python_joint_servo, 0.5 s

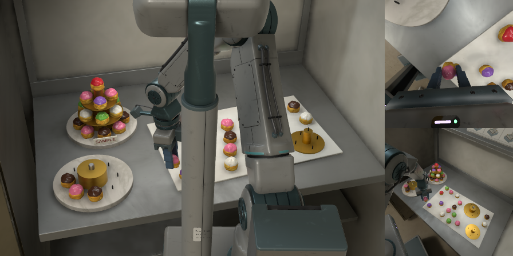R joints -8 33 29 117 -29 41 -18, 433 213 78, -3 -9 -100, 97 -26 0, 33. Torso joints 537. Camera -719 163 1068, 79 0 -61, 0 -100 1
arm.servo_j([-0.142, 0.584, 0.499, 2.046, -0.513, 0.707, -0.312])
arm.gripper.move(0.033)
torso.move(0.537)

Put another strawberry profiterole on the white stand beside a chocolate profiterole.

arm.servo_j([-0.378, 0.660, 0.542, 1.879, -0.500, 0.826, -0.101])
arm.gripper.move(0.029)
